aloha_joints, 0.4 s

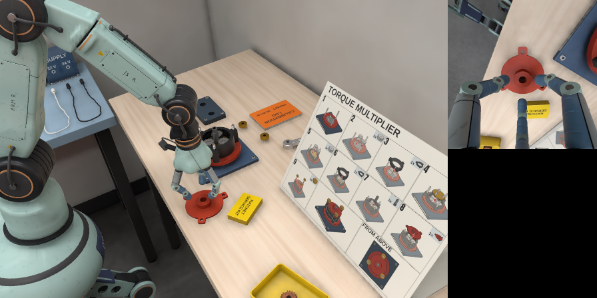R joints 23 8 125 6 38 -27, 326 -144 57, 0 0 -100, 100 -2 0, 50, tips 0 -33 147, 28 16 147, -29 16 147. Torso joints 228. Base. Camera 122 -908 791, 27 74 -62, 89 -44 -14
[0.400, 0.138, 2.185, 0.106, 0.659, -0.464, 0.35, 0.000, -0.033, 0.147, 0.028, 0.016, 0.147, -0.029, 0.016, 0.147, 0.228, 0.000, 0.000, 0.000]

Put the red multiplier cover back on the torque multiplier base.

[0.393, 0.204, 2.209, 0.112, 0.562, -0.467, 0.35, 0.000, -0.033, 0.147, 0.029, 0.016, 0.147, -0.029, 0.016, 0.147, 0.228, 0.000, 0.000, 0.000]
